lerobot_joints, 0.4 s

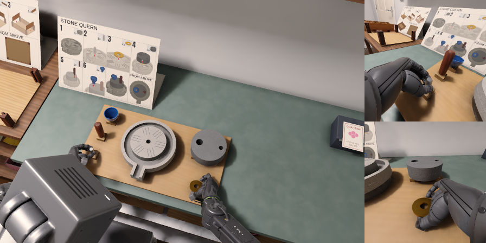R joints 19 50 -67 99 -21 -28 133, 455 -161 17, 23 62 -75, 94 -35 0, 25, tips 12 11 93, 14 60 90, 5 37 53, -8 34 48, -18 34 44. L joints 4 50 -53 108 -32 -59 159, 456 249 52, 66 -38 -65, -50 -87 0, 10, tips 13 -25 104, 19 -48 105, 6 -48 105, -8 -34 51, -18 -33 46. Torso joints 853. Base. Camera -14 -215 1219, 50 13 -85, 28 -96 2
{"right_j1.pos": 18.6, "right_j2.pos": 50.5, "right_j3.pos": -67.2, "right_j4.pos": 99.2, "right_j5.pos": -20.8, "right_j6.pos": -28.3, "right_j7.pos": 132.8, "right_grip.pos": 31, "right_thumb_x.pos": 11.6, "right_thumb_y.pos": 10.8, "right_thumb_z.pos": 93.4, "right_index_x.pos": 14.1, "right_index_y.pos": 59.8, "right_index_z.pos": 90.4, "right_middle_x.pos": 5.3, "right_middle_y.pos": 37.1, "right_middle_z.pos": 53.5, "right_ring_x.pos": -8.3, "right_ring_y.pos": 34.4, "right_ring_z.pos": 48.4, "right_little_x.pos": -18.1, "right_little_y.pos": 34.1, "right_little_z.pos": 43.9, "left_j1.pos": 4.1, "left_j2.pos": 50.0, "left_j3.pos": -53.1, "left_j4.pos": 108.1, "left_j5.pos": -31.7, "left_j6.pos": -59.4, "left_j7.pos": 158.9, "left_grip.pos": 12, "left_thumb_x.pos": 12.9, "left_thumb_y.pos": -25.3, "left_thumb_z.pos": 104.3, "left_index_x.pos": 19.3, "left_index_y.pos": -47.7, "left_index_z.pos": 105.1, "left_middle_x.pos": 5.9, "left_middle_y.pos": -47.5, "left_middle_z.pos": 105.2, "left_ring_x.pos": -8.4, "left_ring_y.pos": -33.7, "left_ring_z.pos": 50.8, "left_little_x.pos": -17.6, "left_little_y.pos": -33.2, "left_little_z.pos": 45.9, "t1.pos": 853.2, "forward.pos": 0.0, "left.pos": 0.0, "turn_left.pos": 0.0}

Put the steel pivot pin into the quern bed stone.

{"right_j1.pos": 19.2, "right_j2.pos": 51.4, "right_j3.pos": -67.7, "right_j4.pos": 100.9, "right_j5.pos": -19.5, "right_j6.pos": -29.2, "right_j7.pos": 132.3, "right_grip.pos": 12, "right_thumb_x.pos": 12.9, "right_thumb_y.pos": 19.6, "right_thumb_z.pos": 91.5, "right_index_x.pos": 14.8, "right_index_y.pos": 53.4, "right_index_z.pos": 88.6, "right_middle_x.pos": 5.3, "right_middle_y.pos": 38.0, "right_middle_z.pos": 52.1, "right_ring_x.pos": -8.4, "right_ring_y.pos": 34.5, "right_ring_z.pos": 48.0, "right_little_x.pos": -18.1, "right_little_y.pos": 35.1, "right_little_z.pos": 42.8, "left_j1.pos": 3.6, "left_j2.pos": 50.7, "left_j3.pos": -52.0, "left_j4.pos": 110.0, "left_j5.pos": -30.6, "left_j6.pos": -60.0, "left_j7.pos": 157.6, "left_grip.pos": 0, "left_thumb_x.pos": 13.9, "left_thumb_y.pos": -41.9, "left_thumb_z.pos": 98.7, "left_index_x.pos": 18.0, "left_index_y.pos": -40.1, "left_index_z.pos": 102.3, "left_middle_x.pos": 4.9, "left_middle_y.pos": -38.1, "left_middle_z.pos": 101.0, "left_ring_x.pos": -8.3, "left_ring_y.pos": -34.6, "left_ring_z.pos": 47.5, "left_little_x.pos": -17.9, "left_little_y.pos": -34.2, "left_little_z.pos": 43.7, "t1.pos": 853.5, "forward.pos": 0.0, "left.pos": 0.0, "turn_left.pos": 0.0}
